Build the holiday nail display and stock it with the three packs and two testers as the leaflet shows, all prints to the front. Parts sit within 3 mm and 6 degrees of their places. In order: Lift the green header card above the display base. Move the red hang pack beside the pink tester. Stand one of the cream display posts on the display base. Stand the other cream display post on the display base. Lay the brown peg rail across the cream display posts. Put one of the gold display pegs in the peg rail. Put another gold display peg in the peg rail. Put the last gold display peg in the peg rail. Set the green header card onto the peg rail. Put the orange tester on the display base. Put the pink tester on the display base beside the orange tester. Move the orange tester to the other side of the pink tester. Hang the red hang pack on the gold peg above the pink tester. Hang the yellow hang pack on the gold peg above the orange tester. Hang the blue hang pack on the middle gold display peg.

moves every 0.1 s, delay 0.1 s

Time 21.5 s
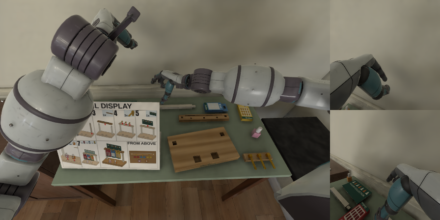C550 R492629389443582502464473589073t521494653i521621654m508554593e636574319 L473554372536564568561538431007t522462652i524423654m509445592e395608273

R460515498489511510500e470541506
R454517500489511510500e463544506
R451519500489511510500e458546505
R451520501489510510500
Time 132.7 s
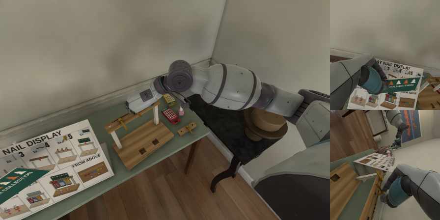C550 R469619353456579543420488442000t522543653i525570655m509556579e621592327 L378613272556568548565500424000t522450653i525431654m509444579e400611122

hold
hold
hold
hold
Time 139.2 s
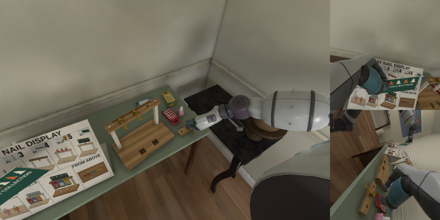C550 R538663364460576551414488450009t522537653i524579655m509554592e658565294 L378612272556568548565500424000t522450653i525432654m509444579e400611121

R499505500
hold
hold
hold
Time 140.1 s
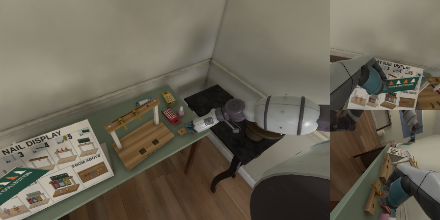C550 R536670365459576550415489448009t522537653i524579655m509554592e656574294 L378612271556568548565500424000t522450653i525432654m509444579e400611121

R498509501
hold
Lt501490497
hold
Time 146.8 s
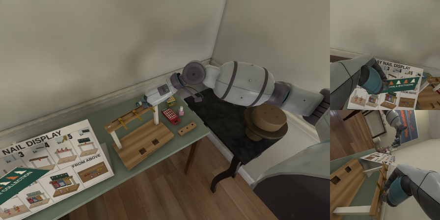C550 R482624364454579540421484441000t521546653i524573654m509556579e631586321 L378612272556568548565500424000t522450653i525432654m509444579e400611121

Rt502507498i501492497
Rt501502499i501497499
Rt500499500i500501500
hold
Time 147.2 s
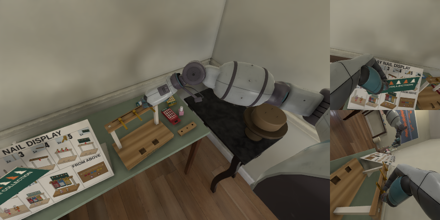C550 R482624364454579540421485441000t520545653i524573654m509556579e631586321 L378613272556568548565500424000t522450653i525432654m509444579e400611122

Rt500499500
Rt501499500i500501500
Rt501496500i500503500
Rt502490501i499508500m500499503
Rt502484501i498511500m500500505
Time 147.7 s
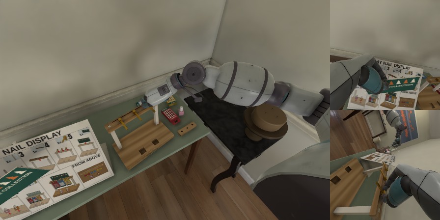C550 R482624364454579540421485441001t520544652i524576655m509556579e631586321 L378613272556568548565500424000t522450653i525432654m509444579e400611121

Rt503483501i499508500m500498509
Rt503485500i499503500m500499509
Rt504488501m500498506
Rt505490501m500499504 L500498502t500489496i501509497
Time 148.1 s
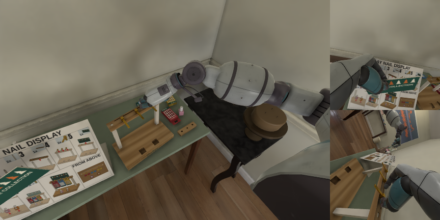C549 R482623364454579540421485441018t519531652i523586655m509554587e631586322 L378613272556568548565500424000t522450653i525432654m509444579e400611122

Rm500500503 L501489512
Rt506494502 L503479525
Rt506496502m499501502 L504471536500500500500
R501501501t507497502 L504466541
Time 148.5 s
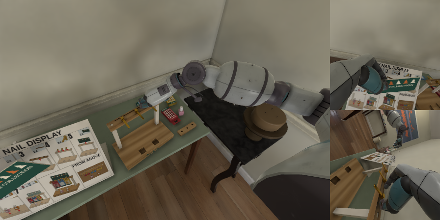C549 R482623365454579541421485441022t519526652i522585655m509553592e630586322 L379608277556568548565500424000t521449653i525431654m509444579e394610126

R505490497499500499500t507498501m500501501 L505463543
R510477493499501499500t507498501 L508464544
R516469493496504500500t501502500 L513467545500499501500
R520471495492506501500t497505499 L516471544499498502500
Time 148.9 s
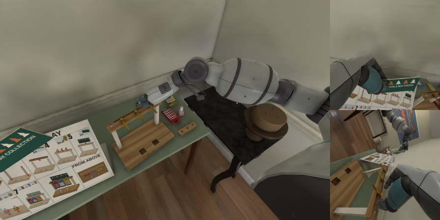C550 R485618362456580541420486441024t526525654i522585655m509554593e633583321 L382593294556568547565499424000t521449653i525431654m509444579e372602141

R518484500490506502500t496505499 L517479536498498502500
R513495505491506502500 L516488528498498503500
R509502506492506501500t498502500 L516493524498498503500e472459526
R508501506493505501500 L515492523498498503500e471446526
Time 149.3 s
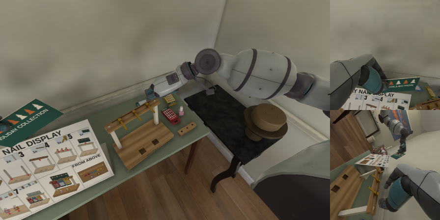C550 R492611362458584535416478451020t522530653i522585655m509554593e639577318 L388584310553571546566499425000t521449653i525431654m509444579e353585158

R507501505494504501500 L513494518498498502500e476448521
R506502503495503501500 L510498512499498501500e485461515
R505501502497503501500 L508499509499498501500e492488514
R504501502497503500500 L508499508499499502500e497513519
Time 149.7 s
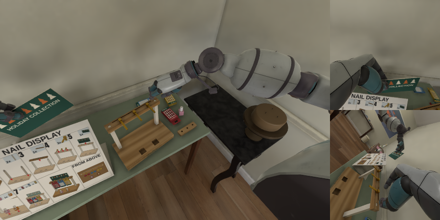C550 R495611364459586530413472459018t521531653i522585655m509554593e641576316 L394582317549574545569499427000t521449653i525431654m509444579e343564167

R504501502497503500500e503494499 L508499509499499502500e500526523
R504501503496503500500 L509500510499499501500e501527524
R504500503497502501500 L510498510499499501500
R504502503497502501500 L510500510498499501500
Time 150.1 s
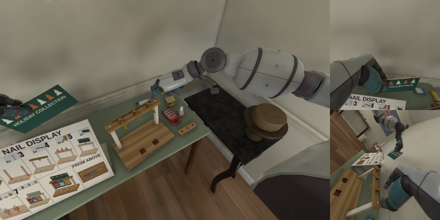C550 R497612365460587527411470464018t521531653i522585655m509554593e642574315 L397582321547576545570499429000t521449653i525431654m509444579e342572176

R506501504496503501500 L512498512498499502500
R509502505492506501500 L521498518498499503500
R512503508489508501500 L530498525497499503500
R516503511488510502500 L538497530497498503500
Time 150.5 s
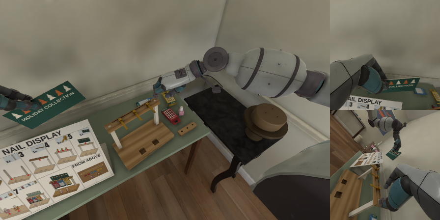C549 R499612366460589523410467471018t521531653i522585655m509554593e644573314 L403581327544578544571499430000t521449653i525431654m509444579e344583191

R518504512487511502500 L544497532497498503500
R519505512485511502500 L549498531t502490497
R519504512485511502500 L550499529498499502500e525516574
R519503512485512502500 L550501527e528511569
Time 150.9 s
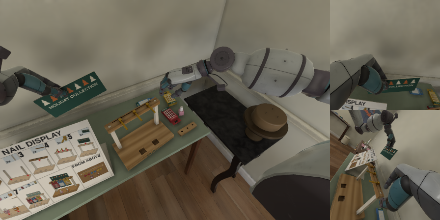C550 R507614370460591511408461493018t521531653i522585655m509554593e647570310 L420580339541581542573499431000t521449653i525431654m509444579e351596224

R519504511485512502500 L551504524498499502500e531509564
R520505511485512502500 L552513520497498503500e534510559
R520503512485512502500 L551518514496497505500e536509554
R520505512485512502500 L548525509495496506500e536510545
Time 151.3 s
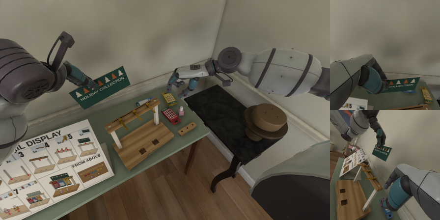C550 R515616375458591497410459518018t521531653i522585655m509554593e650566307 L442583350537584540574499433000t522449653i525431654m509444579e365601252

R519505512485511502500 L542528505495496505500e533510535
R519505512485511502500 L530529502496498504500
R519506511485512502500 L515528500
R519504512485512502500 L504519500499500501500
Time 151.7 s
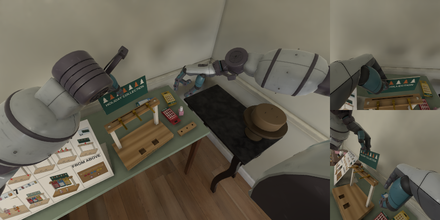C550 R523618379454587484417464542018t521531653i522585655m509554593e652563305 L459595352529589536577500437000t522449653i525431654m509444579e377605266

R518504512485511502500 L500509499
R519505512485511501500
R520507512485512501500
R520506512485512502500
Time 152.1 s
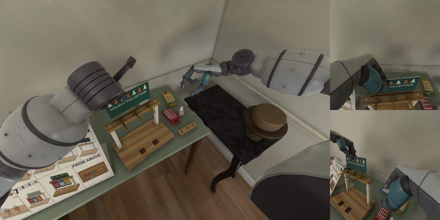C550 R531619384448581473427473563018t521531653i522585655m509554593e654561303 L460600352528589535578500437000t522449653i525431654m509444579e379608266

R520506512485512502500
R519505512485511501500
R519506511485511501500
R518506510486511501500
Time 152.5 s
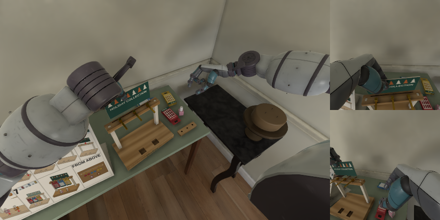C550 R539621389440572466440488579018t521531653i522585655m509554593e655559302 L460600352528589535577500437000t522449653i525431654m509444579e379608265

R515505508489509501500
R510503506493506501500
hold
hold
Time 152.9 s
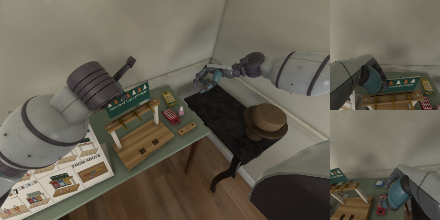C550 R546623393434565462451500587018t521531653i522585655m509554593e656558301 L460600352528589535577500437000t522449653i525431654m509444579e379608265

hold
hold
hold
L501506500500499500500
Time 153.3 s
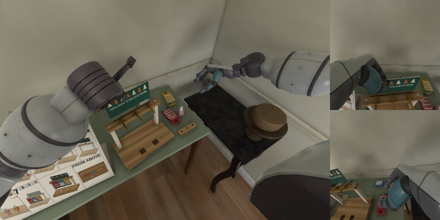C550 R546623393434565462451501587018t521531653i522585655m509554593e656558301 L460600352528589535577500437000t522449653i525431654m509444579e379608265

L502512501499499501500
L502515501
L502513501e499502497
L501509500
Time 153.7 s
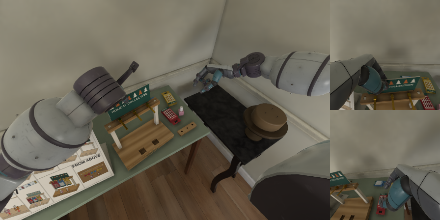C550 R546623393434565462451501587018t521531653i522585655m509554593e656558301 L461604352527590535578500437000t522449653i525431654m509444579e380609265

hold
hold
hold
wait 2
L499501500
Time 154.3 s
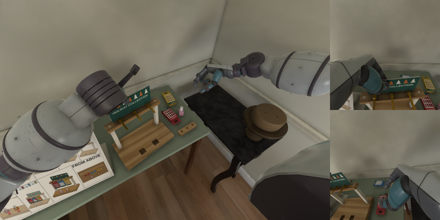C550 R546623393434565462451501587018t521531653i522585655m509554593e656558301 L461606352527590535578500437000t522449653i525431654m509444579e379609264

hold
L500500500
hold
hold
hold
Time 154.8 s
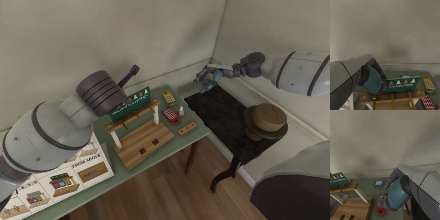C550 R546623393434565462451501587018t521531653i522585655m509554593e656558301 L461606352527590535578500437000t522449653i525431654m509444579e379609264

L500502500
L500504500
L500504500
hold
hold
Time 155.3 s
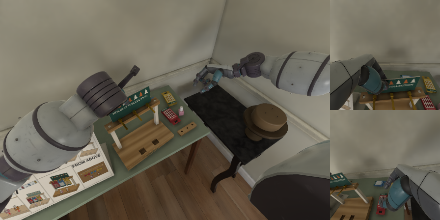C550 R546623393434565463451501587018t521531653i522585655m509554593e656558301 L461607352527590535578501437000t522449653i525431654m509444579e379610263

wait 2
L500501500
L500499500
L500498500500499501500
hold
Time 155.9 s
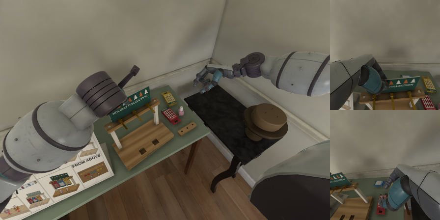C550 R546623393434565462451501587018t521531653i522585655m509554593e656558301 L461606352527590535578501438000t522449653i525431654m509444579e379610263

L501499500
hold
hold
hold
hold
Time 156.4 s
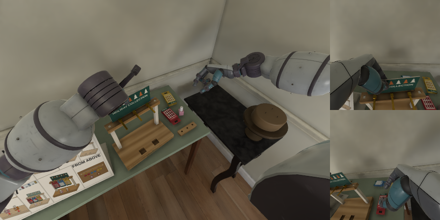C550 R546623393434565463451501587018t521531653i522585655m509554593e656558301 L461606352526590535579501438000t522449653i525431654m509444579e380610264

L500499500500501500500
hold
hold
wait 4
L500502500
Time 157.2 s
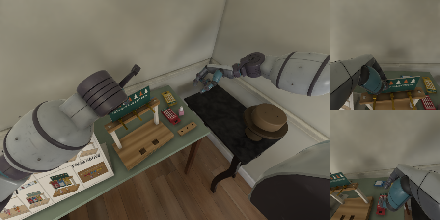C550 R546623393434565462451501587018t521531653i522585655m509554593e656558301 L461606352526590535578501437000t522449653i525431654m509444579e380609264

L499503501500501500500
L499504500
L500504500
hold
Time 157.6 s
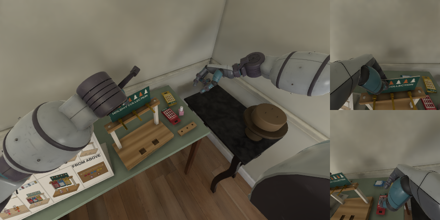C550 R546623393434565463451501587018t521531653i522585655m509554593e656558301 L461607352527590535578501437000t522449653i525431654m509444579e379610263

hold
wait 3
L500501500
L500499500t500490497
L500498501
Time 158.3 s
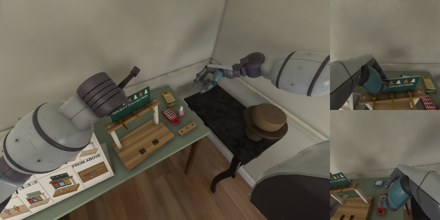C550 R546623393434565462451501587018t521531653i522585655m509554593e656558301 L461607352527590535578501437000t522449653i525431654m509444579e379610263

L500498501
L500498500499500500500
hold
hold
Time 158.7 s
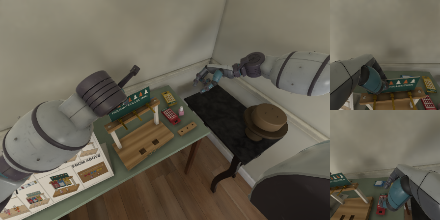C550 R546623393434565462451501587018t521531653i522585655m509554593e656558301 L461606352527590534577501437000t521449653i525431654m509444579e379610264

hold
hold
L500498500
L500497500
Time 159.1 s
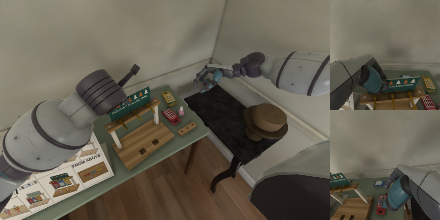C550 R546623393434565463451501587018t521531653i522585655m509554593e656558301 L461606352527590534578501437000t521449653i525431654m509444579e379609264

L500498500500500499500
L500501500500499498500
L500502500
hold
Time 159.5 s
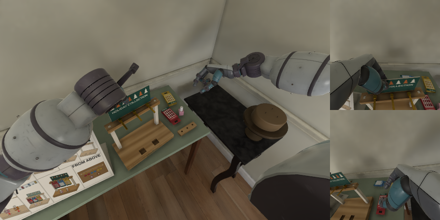C550 R546623393434565462451501587018t521531653i522585655m509554593e656558301 L461605352528590534578499437000t521449653i525431654m509444579e380610264

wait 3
L500502500
L500504500
L500505500
L500504500
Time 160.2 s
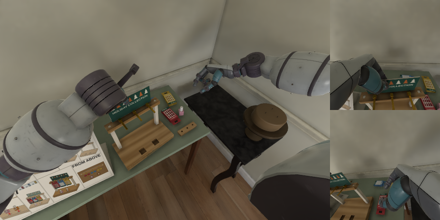C550 R546623393434565462451501587018t521531653i522585655m509554593e656558301 L461606352528590534578499437000t521449653i525431654m509444579e380610263

hold
hold
hold
hold
hold
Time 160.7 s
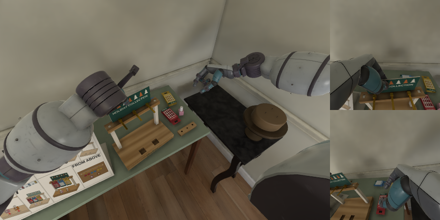C550 R546623393434565462451501587018t521531653i522585655m509554593e656558301 L461607352528590534578500438000t522449653i525431654m509444579e380611263

L500501500
L500499500e498496502
L500498500
L500498500500500501500
hold
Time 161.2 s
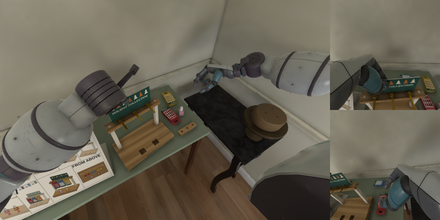C550 R546623393434565462451501587018t521531653i522585655m509554593e656558301 L461606352528590534578500438000t521449653i525431654m509444579e379610263

hold
hold
L500500500
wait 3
L500500500501499499500
hold
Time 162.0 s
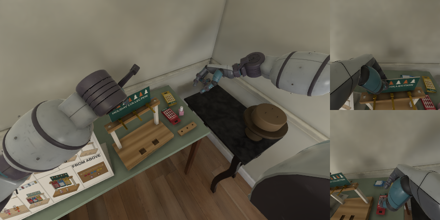C550 R546623393434565462451501587018t521531653i522585655m509554593e656558301 L461606352527590534578500438000t521449653i525431654m509444579e379609264

L500500500
hold
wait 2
L500503500
L500505500
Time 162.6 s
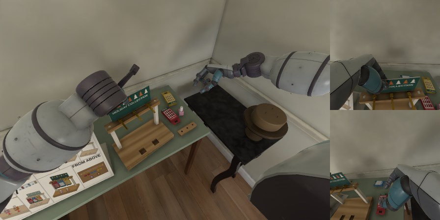C550 R546623393434565462451501587018t521531653i522585655m509554593e656558301 L461606352528589535579500438000t521449653i525431654m509444578e380610264

L500504500
hold
hold
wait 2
L500501500
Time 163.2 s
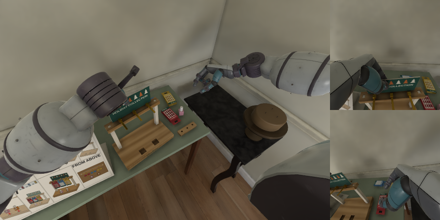C550 R546623393434565462451501587018t521531653i522585655m509554593e656558301 L461606352528589535579500438000t521449653i525431654m509444579e379610263

L500500500
L499499501
L499499501499501500500
L499499501
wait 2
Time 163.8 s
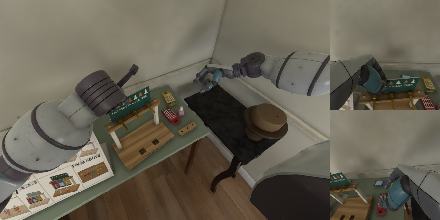C550 R546623393434565462451501587018t521531653i522585655m509554593e656558301 L461606352528590534578500438000t521449653i525431654m509444579e379610263

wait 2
L500501500
L500502501
L500502501
L501501500
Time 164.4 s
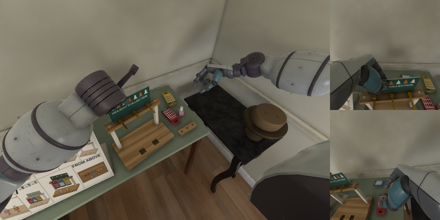C550 R546623393434565462451501587018t521531653i522585655m509554593e656558301 L460607353528590534578500438000t521449653i525431654m509444579e379610263

hold
hold
hold
L500503500
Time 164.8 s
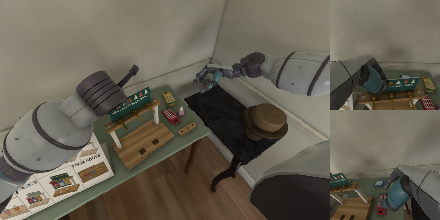C550 R546623393434565462451501587018t521531653i522585655m509554593e656558301 L461607353528590534578500438000t521449653i525431654m509444579e379610263

L500506500t502490496
L500508499501500500500
L500508498
L500506498501500500500
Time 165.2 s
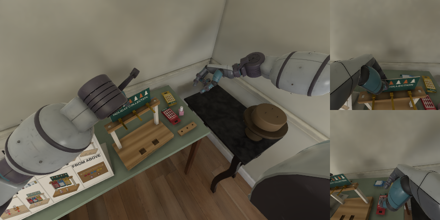C550 R546623393434565462451501587018t521531653i522585655m509554593e656558301 L461609352528589535578500437000t522449653i525431654m509444579e379611262

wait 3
R500500500
Lt501492498i501507498
Lt500497499i500502499
Lt500501500i500499500
hold
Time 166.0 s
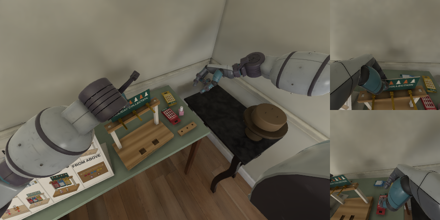C550 R546623393434565462451501587018t521531653i522585655m509554593e656558301 L461610352528589536578501438000t521450653i524430654m509444579e379612261

Lt500501500i500499500
Lt500501500i500499500
Lt500503500i499497500
Lt500509500i499492500m500502503
Lt500512500i498489500m500501504
Lt500514500i498488500m500501509
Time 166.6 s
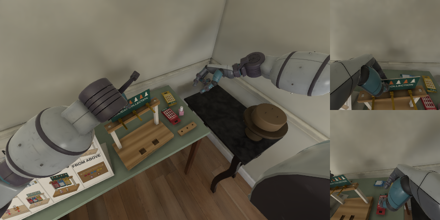C550 R546623393434565462451501587018t521531653i522585655m509554593e656558301 L461610352528589536578501438001t521457653i524424654m509445580e379612261

Lt500510500m500499506
Lm500500504
Li500499500m500500503
Lm500500503
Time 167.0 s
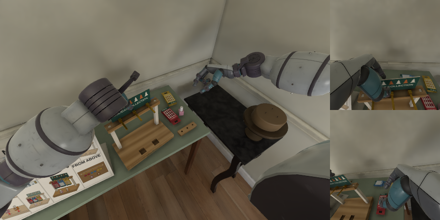C550 R546623393434565462451501587018t521531653i522585655m509554593e656558301 L461610352528589536578501438018t521468653i522414654m509445588e379612261

Lm500500503
Lm500500503
hold
Lm500500502
L500497499
L498487497e497493504
L493475494e493487506
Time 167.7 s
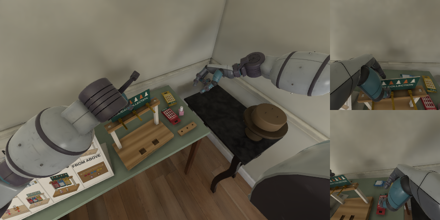C550 R546623393434565462451501587018t521531653i522585655m509554593e656558301 L461610352528589536578501438018t521469653i523414655m509445592e379612261

L484466495500503502500e486481503
L476465498500506504500e479476497
L467476506501510507500e470474486
L461491514502514509500
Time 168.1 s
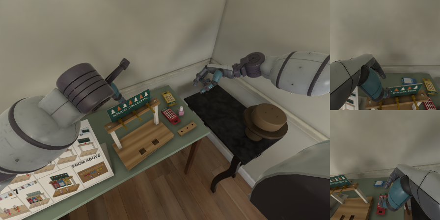C550 R546623393433565463451501587018t521531653i522585655m509554593e656558301 L454597351527590535575503434018t521469653i523414655m509445592e373604262

L458500518501516510500
L457499518502516511500
L458501515502516511500
L459502512502516510500e474479465
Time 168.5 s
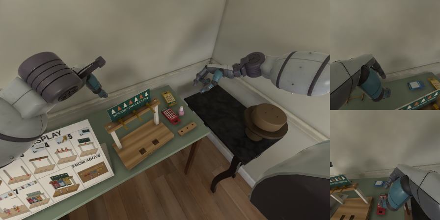C550 R546623393434565463451501587018t521531653i522585655m509554593e656557301 L438595357520593531558515420018t521469653i523414655m509445592e360595251

L458501508502516510500e475478464
L457501505502515510500e477479463
L458503501502515510500e480481463
L458502498502516510500e481480462
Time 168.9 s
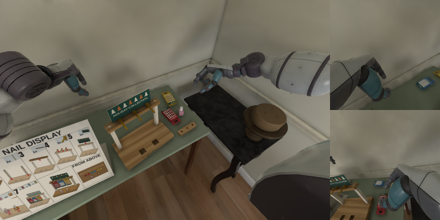C550 R546623393434565463451501587018t521531653i522585655m509554593e656558301 L419595361512595530535524409018t521469653i523414655m509445592e350586237

L458503494501516510500e482479461
L458503491501516510500e485478461
L458503490501516509500e487478462
L458506489501516509500e489479464
